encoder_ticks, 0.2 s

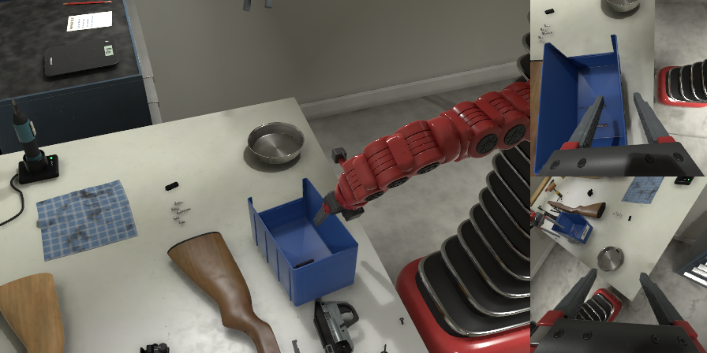R joints 79 34 -24 4 51 -36 145, 634 -363 1218, 30 56 -77, 46 -79 -40, 80. L joints 75 29 -33 0 27 -29 90, 638 244 1019, 10 -49 -87, -99 -16 -2, 55. Torso joints 786. Camera 983 1198 2043, -16 -73 -67, -97 26 -5
2944,2433,1771,2095,2631,1640,3700,80,2899,2379,1668,2049,2357,1715,3074,55,786

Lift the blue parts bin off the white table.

2944,2433,1772,2095,2631,1640,3699,80,2885,2372,1670,2036,2342,1738,3053,55,786
